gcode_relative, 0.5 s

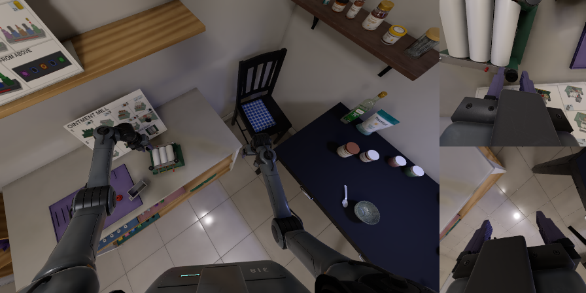R 469 -208 97, 0 0 -100, 0 -100 0, 94. L 545 405 111, 0 0 -100, -28 96 0, 35. Base. Camera 216 -3 920, 36 -2 -93, -6 -100 0

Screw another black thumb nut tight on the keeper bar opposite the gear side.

T2 G91 G1 X0.0 Y-0.1 Z0.0 A0.4 B-0.1 C30.9 S34.5
